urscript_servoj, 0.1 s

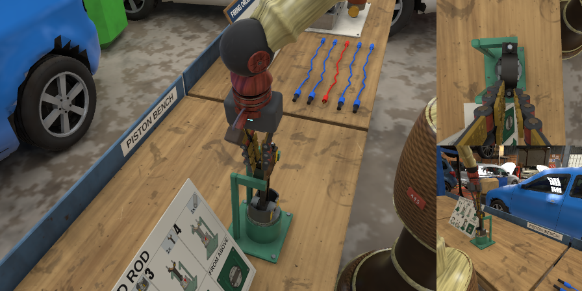R joints 1 18 30 77 -9 64 135, 622 -45 291, -14 -14 -98, -75 67 2, 12. Torso joints 303. Base. Camera 845 473 814, -20 -73 -65, -95 30 -5
servoj([0.0131, 0.3058, 0.5292, 1.3382, -0.1545, 1.1106, 2.3638])
rq_move(232)
set_torso([0.303])
set_base([0.000, 0.000, 0.0000])

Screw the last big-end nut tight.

servoj([0.0139, 0.3095, 0.5331, 1.3283, -0.1570, 1.1145, 2.6755])
rq_move(203)
set_base([0.000, 0.000, -0.0002])
